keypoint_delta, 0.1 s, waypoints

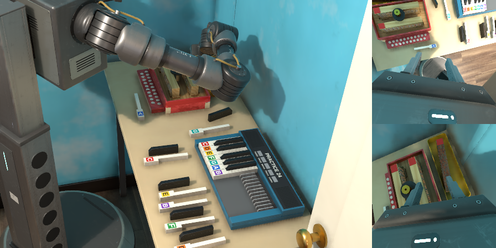R 100 1087 1748, -8 76 64, 99 -1 13, 60. L -203 929 1585, 46 89 -9, -17 -1 -99, 60. Base. Camera 1223, 2 62 78, 100 -4 0

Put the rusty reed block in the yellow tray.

R476478470500500499500501500 L499500501501500499501500499 B500500500
